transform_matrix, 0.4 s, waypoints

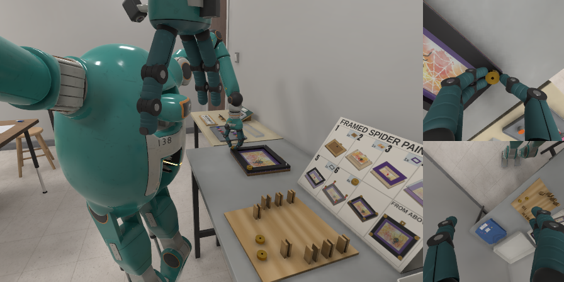R 370 -286 1195, 0 0 -100, 0 100 0, 126, tips 0 -75 146, 12 74 147, -12 74 147. L 165 496 807, 0 -1 -100, -98 21 0, 20, tips 0 19 145, 12 -18 146, -12 -18 146. Base. Camera 529 -545 1264, -39 84 -37, 91 42 -1
right matrix: -1.000 0.001 -0.003 0.370 0.001 1.000 0.001 -0.286 0.003 0.001 -1.000 1.195; gripper: 0.126; thumb: 0.000 -0.075 0.146; index: 0.012 0.074 0.147; middle: -0.012 0.074 0.147
left matrix: -0.214 -0.977 -0.002 0.165 -0.977 0.214 -0.013 0.496 0.013 -0.001 -1.000 0.807; gripper: 0.020; thumb: 0.000 0.019 0.145; index: 0.012 -0.018 0.146; middle: -0.012 -0.018 0.146
base: 0.000 0.000 0.000

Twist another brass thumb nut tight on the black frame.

left matrix: 0.303 -0.953 0.001 0.165 -0.953 -0.303 -0.012 0.495 0.012 0.003 -1.000 0.809; gripper: 0.026; thumb: 0.000 0.022 0.145; index: 0.012 -0.021 0.146; middle: -0.012 -0.021 0.146
